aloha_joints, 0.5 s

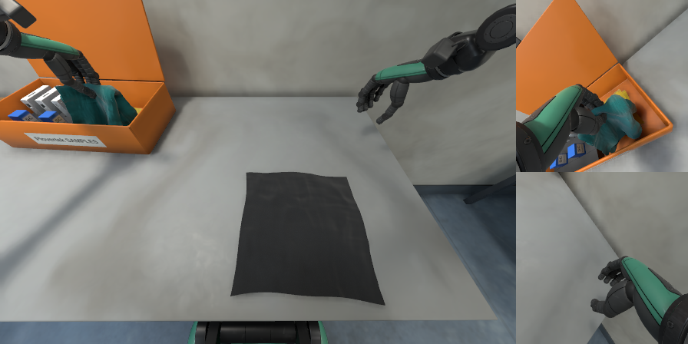R joints 89 70 -62 102 84 -68 5, 584 -293 103, -2 -1 -100, 90 43 -2, 42, tips 15 18 124, 21 75 125, 4 75 125, -13 75 121, -28 78 109. L joints 99 75 -67 93 80 -71 14, 600 405 143, 0 0 -100, -100 7 0, 0, tips 15 -48 120, 20 -60 125, 3 -56 125, -13 -53 122, -28 -55 110. Torso joints 141. Base. Head 0 38. Camera 198 0 367, 60 0 -80, 0 -100 0
[1.723, 1.307, -1.174, 1.631, 1.399, -1.231, 0.247, 0.00, 0.015, -0.048, 0.120, 0.020, -0.060, 0.125, 0.003, -0.056, 0.125, -0.013, -0.053, 0.122, -0.028, -0.055, 0.110, 1.550, 1.218, -1.077, 1.779, 1.466, -1.184, 0.089, 0.44, 0.015, 0.018, 0.124, 0.021, 0.075, 0.125, 0.004, 0.075, 0.125, -0.013, 0.075, 0.121, -0.028, 0.078, 0.109, 0.141, 0.000, 0.000, 0.000, -0.001, 0.665]

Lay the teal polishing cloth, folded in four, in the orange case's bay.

[1.683, 1.296, -1.189, 1.611, 1.395, -1.212, 0.241, 0.00, 0.019, -0.070, 0.108, 0.020, -0.041, 0.117, 0.004, -0.048, 0.121, -0.013, -0.054, 0.122, -0.028, -0.056, 0.110, 1.550, 1.218, -1.077, 1.779, 1.466, -1.184, 0.089, 0.44, 0.015, 0.018, 0.124, 0.021, 0.075, 0.125, 0.004, 0.075, 0.125, -0.013, 0.075, 0.121, -0.028, 0.078, 0.109, 0.141, 0.000, 0.000, 0.000, 0.001, 0.665]
